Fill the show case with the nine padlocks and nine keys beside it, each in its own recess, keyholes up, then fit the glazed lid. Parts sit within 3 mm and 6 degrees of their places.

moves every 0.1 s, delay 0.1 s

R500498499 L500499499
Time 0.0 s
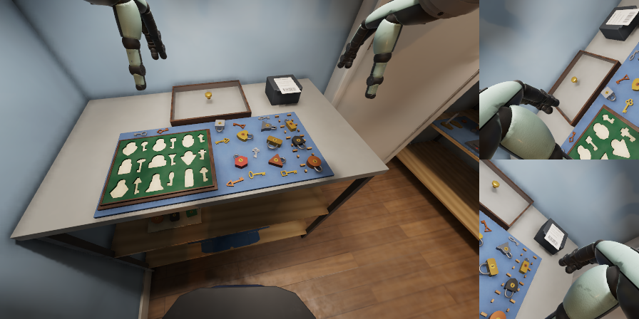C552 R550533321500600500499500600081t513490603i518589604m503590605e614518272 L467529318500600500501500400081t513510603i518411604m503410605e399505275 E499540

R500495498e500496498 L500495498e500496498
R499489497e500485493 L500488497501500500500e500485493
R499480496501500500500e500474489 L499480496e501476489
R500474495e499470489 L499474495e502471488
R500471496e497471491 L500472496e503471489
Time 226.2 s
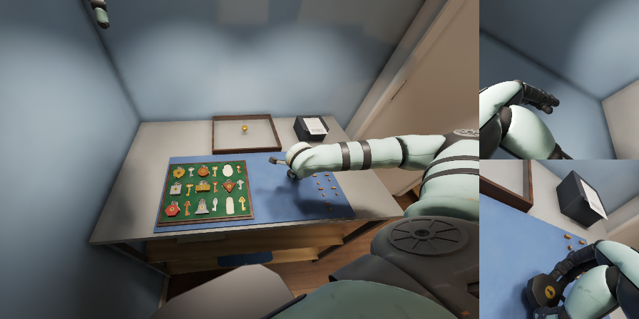C549 R554624344500600500553500585031t513516604i520560606m505560605e610556304 L452510329482598507546515413081t513510603i518411604m503410605e424479247 E478545

R472492502500471500500
R471497502500469500500
R470498503500469501500
R470498503500469501500e496499504
R470498502500469501500
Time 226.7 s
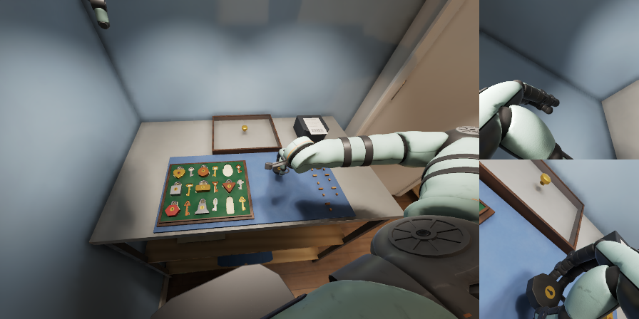C549 R540620345501600500503500600031t513516604i520560606m505560605e609556305 L452510329482598507546514413081t513510603i518411604m503410605e424479247 E478545

R470498502500468501500
R470499503500468501500
R470498503500469501500
R470498502500469501500
R470498502500469500500
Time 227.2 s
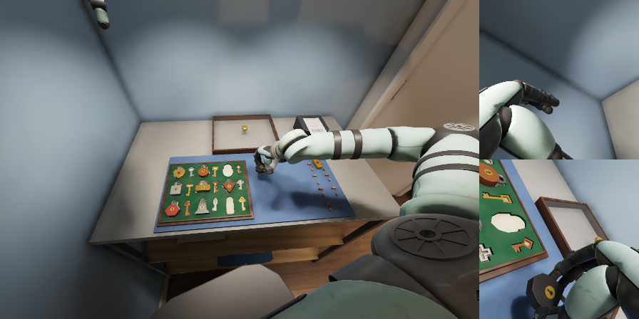C549 R524620348500600500447501585031t513516604i520560606m505560605e605556309 L452511329482598507546515413081t513510603i518411604m503410605e424479247 E478545

R470499502500469500500
R470498503500469501500
R470498503500469501500
R470498503500469501500
R471499502500470501500
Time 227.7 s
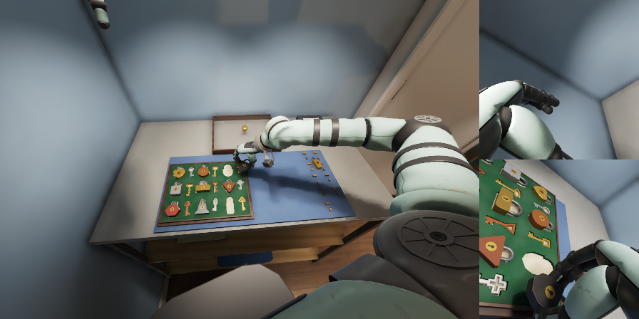C549 R507620350501600500408501540031t513516604i520560606m505560605e595557317 L452511329482598507546515413081t513510603i518411604m503410605e424479247 E478545

R473502502501472500500
R478507501501476500500
R483512500500482500500
R490514500500490500500
R496513499501496500500
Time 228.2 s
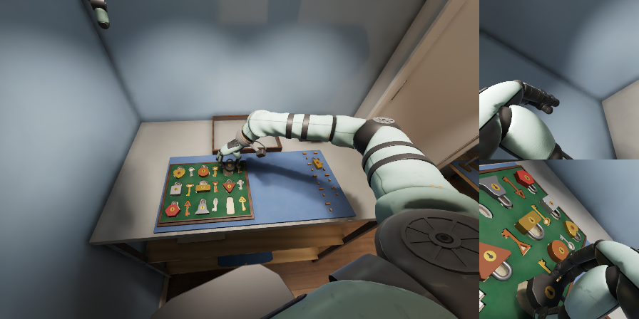C549 R495624351500600500400500494031t513516604i520560606m505560605e581564323 L453511329482598507546515413081t513510603i518411604m503410605e425479247 E478545

R499507498
hold
R500498499500500500500
R500498499
hold
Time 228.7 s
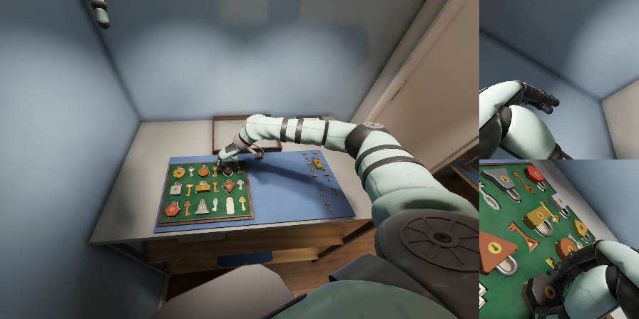C549 R494628351500600500401500490031t513516604i520560606m505560605e579567323 L453510329482598507546515413081t513510603i518411604m503410605e425479247 E478545

hold
R499500498
R499503498500499500500
R500504499
R500503499
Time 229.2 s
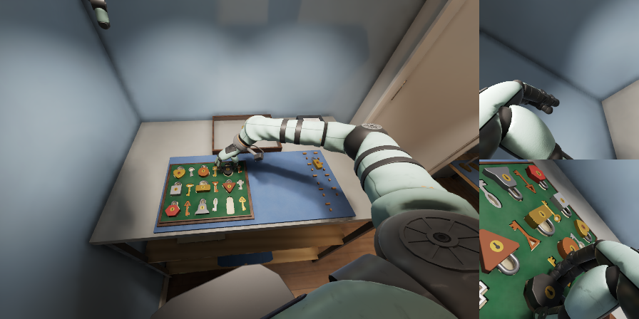C549 R494630351500600500401500489031t513516604i520560606m505560605e579568323 L453510329482598507546515413081t513510603i518411604m503410605e425479247 E478545

Rt500514497
hold
hold
R499499498t500507499i500496499m500496499
Rt501500500i500501500m500499500
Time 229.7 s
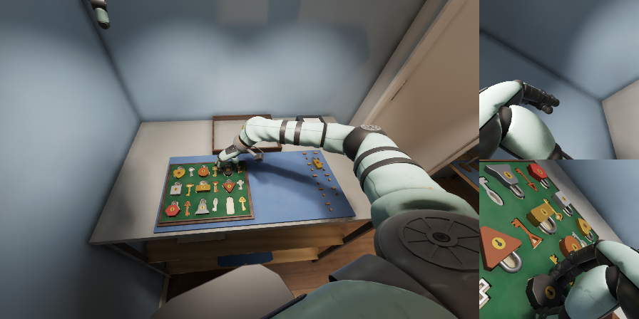C549 R494631351500600500401500489031t512516604i520560606m505560605e579569323 L453510329482598507546515413081t513510603i518411604m503410605e425479247 E478545

Rt500499500m500501500
R500499499t500499500i500502500m500502500
Rt500499500i500503500m500503500
Rt500498500i500504500m500504500
Rt500495500i500508500m500509500
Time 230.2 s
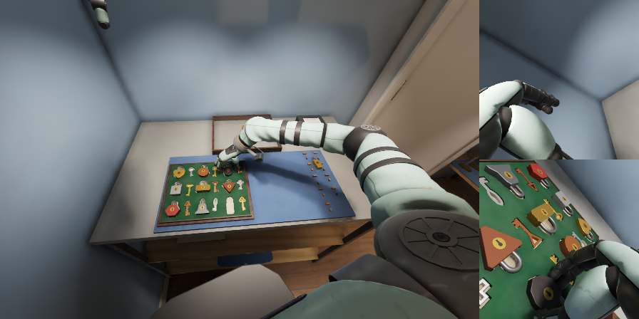C549 R494631352500600500401500489036t512513604i520562605m505562605e578569323 L453510329482598507546515413081t513510603i518411604m503410605e425479247 E478545

Rt500496500i500508500m500509500
Rt500499500i500507500m500508500
Ri500504500
Rm501503500
Rm501501500
Ri500499500
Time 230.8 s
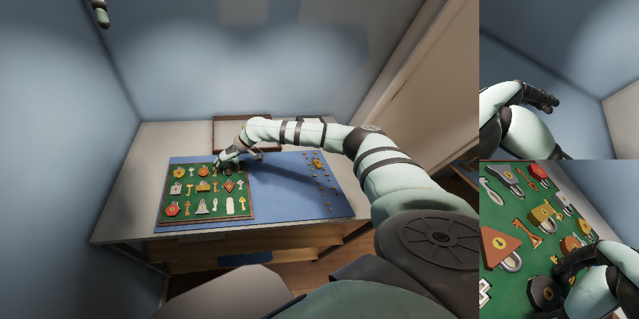C549 R494631352500600500401500489048t512510604i520571605m506571605e578569323 L453511329482598507546515413081t513510603i518411604m503410605e425479247 E478545

Ri500498500m500499500
Rt501502500i500500499m500501500
R500494498t501507500i500497500m500497500
R500486499t501512499i500495500m499494500
R508479500t500498500i500498500m500497500
R522475501
R538479502500499500500i500501500
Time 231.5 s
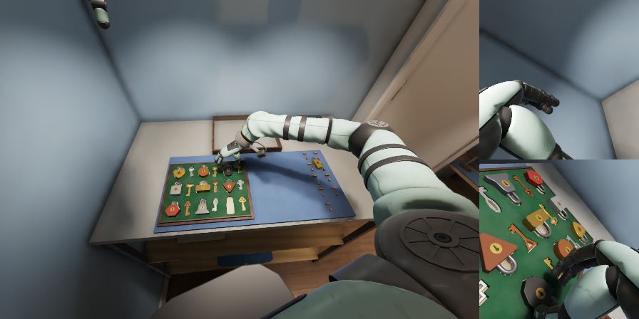C549 R497625352500600500401500489039t513516604i520567605m505567605e581566323 L453511329482598507546514413081t513510603i518411604m503410605e425479247 E478545

R554488504500498500500
R563494505500498500500
R566497506500498500500e534488479
R566499506499498500500e530486479
R566499505499498499500
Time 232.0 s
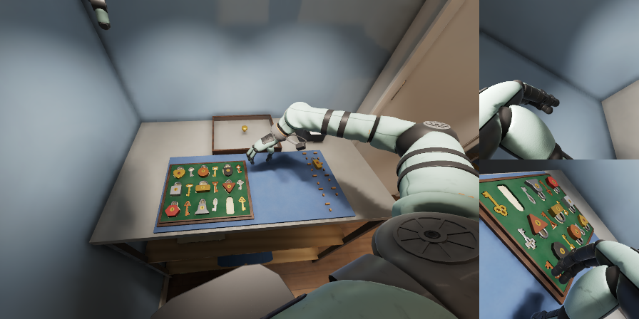C549 R527620355499600501401499486045t513511604i520568605m506568605e600559313 L452511329482598507546515413081t513510603i518411604m503410605e424479247 E478545

R566499505500497499500
R566499506
R566499506500498499500
R566499506499498499500
R560500505499498499500
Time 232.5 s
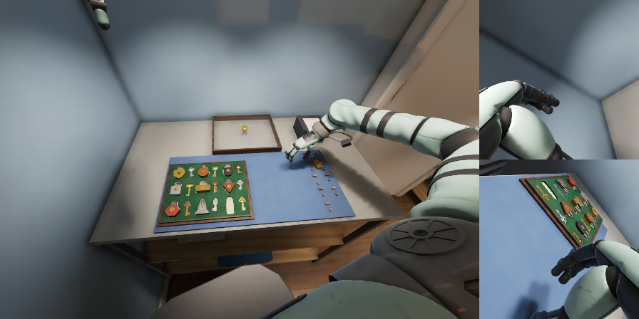C549 R564620358500600500402500482045t513511604i520568605m506568605e612553303 L452511329482598507546515413081t513510603i518411604m503410605e424479247 E478545

R551501504500498499500
R538503502
R525505501e500513499
R513505500e499513500
R505502499e499508500
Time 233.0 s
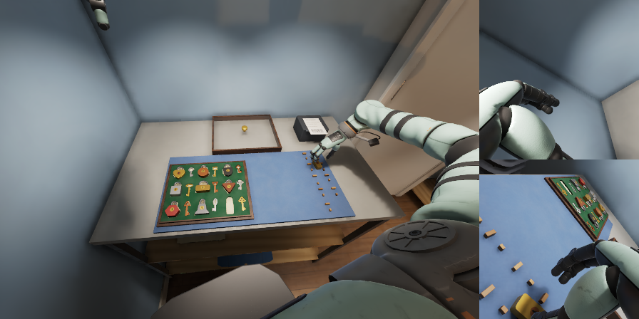C549 R585623360500600500402500480045t513511604i520568605m506568605e614555300 L452511329482598507546515413081t513510603i518411604m503410605e424479247 E478545

hold
hold
hold
R499503498t500506500i500495500m500495500
R499507498
R499509499i500495500m500495500e497513502
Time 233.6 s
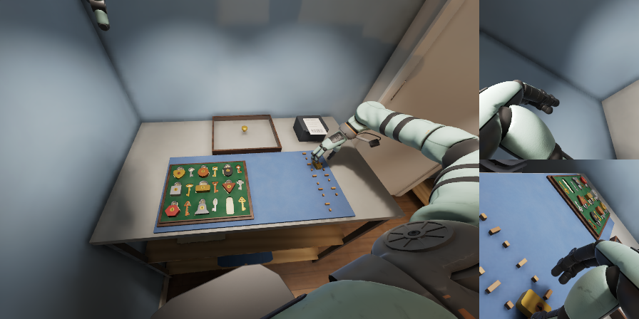C549 R586623360500600500402500480045t513511604i520568605m506568605e614557299 L452511329482598507546514413081t513510603i518411604m503410605e424479247 E478545

R499510499500499500500i500499500m500499500e496515502
R499512498t500507499i500497500m500497500e496514502
R500511498t500501500i500499500m500499500e497513500
R499509498t500506499i500497499m500497499e497512500
R499507498t500498500i500501500m500501500e497510500
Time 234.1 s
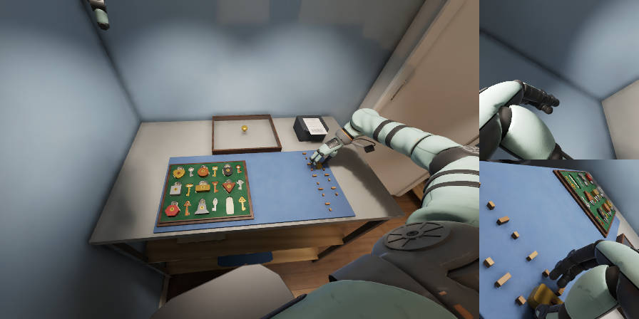C549 R586630360500600499402500479030t513519604i520562605m506562605e612563300 L452511329482598507546514413081t513510603i518411604m503410605e424479247 E478545

R500503499i500501500
Rm500501501
hold
R499498498
hold
Rt500502500i500498500m500497500
Rt500504501i500496501m500495500
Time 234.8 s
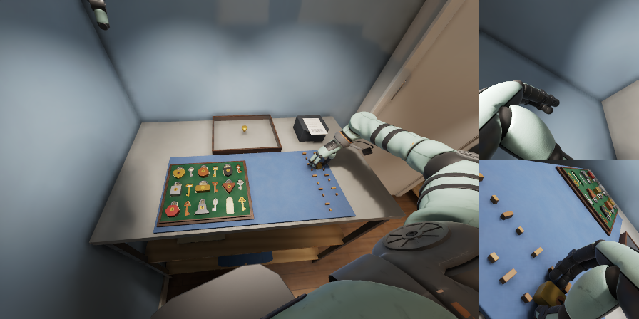C549 R586633360500600500402500479032t513518604i520562605m506562605e612566300 L452511329482598507546514413081t513510603i518411604m503410605e424479247 E478545

Rm500495500
Rt500504500i500495500m500495500
Rt500506500i500493500m500495500
Ri500493500m500495500
Rt500500499i500494500m500499500
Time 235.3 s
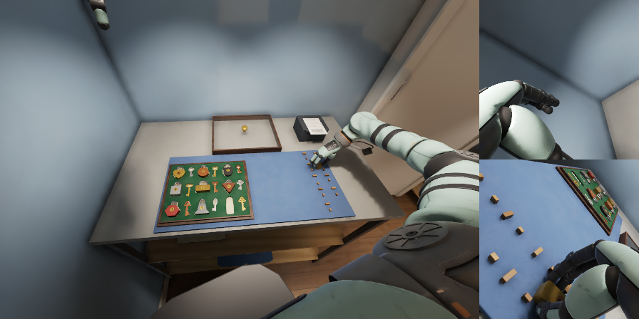C549 R586633360500600500402500479021t513522605i520555606m506555606e612566300 L452511329482598507546515413081t513510603i518411604m503410605e424479247 E478545

Rt500505499i500498499m499498499
Rt501511497i499496498m499495498
Rt502517495i499495497m499493497
Ri499494498
Ri499493498m500493497
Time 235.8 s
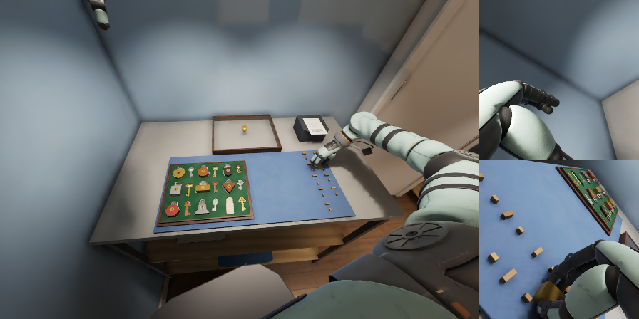C549 R586633360500600500402500479018t513523605i520553605m505554605e612566300 L452511329482598507546514413081t513510603i518411604m503410605e424479247 E478545

Rt501514496i499492498
hold
hold
R499490499
R498480498
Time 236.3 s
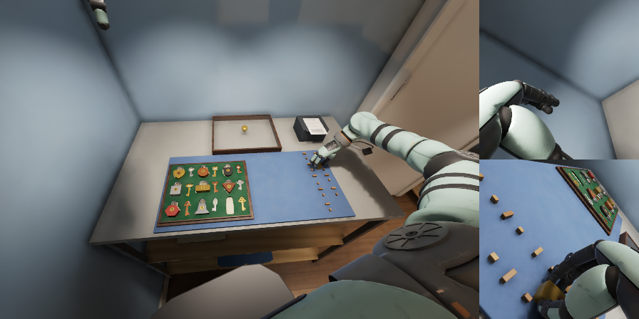C549 R586633360500600500402500479017t513524604i520553605m505554605e612566300 L452511329482598507546514413081t513510603i518411604m503410605e424479247 E478545

R490473493
R479470486500501501500
R464477478
R450487471500502500500
R444494467
